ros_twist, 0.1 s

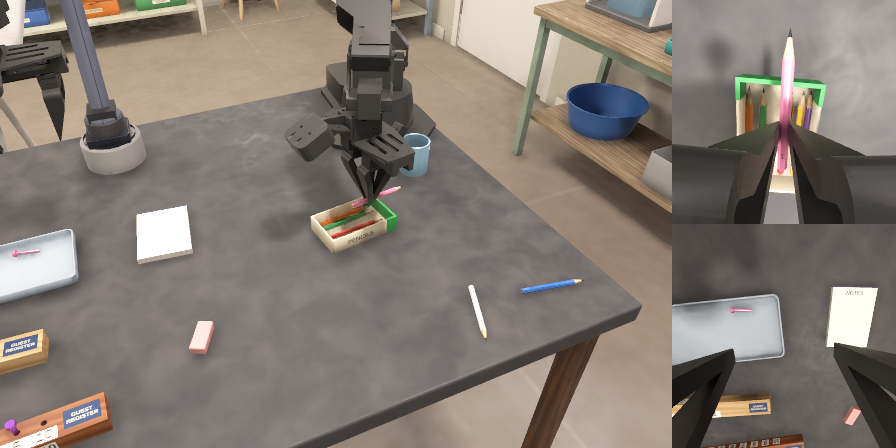R 235 -62 184, -3 4 -100, -3 100 4, 66. L 327 346 56, 1 -1 -100, 98 22 1, 6. Camera 904 111 513, -74 24 -63, 32 95 -2

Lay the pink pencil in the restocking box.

right_twist: {linear: {x: 0.000, y: 0.000, z: 0.000}, angular: {x: 0.00, y: 0.00, z: 0.00}}
right_gripper: {position: 0.066}
left_twist: {linear: {x: -0.014, y: -0.043, z: -0.034}, angular: {x: 0.03, y: 0.01, z: -0.08}}
left_gripper: {position: 0.000}
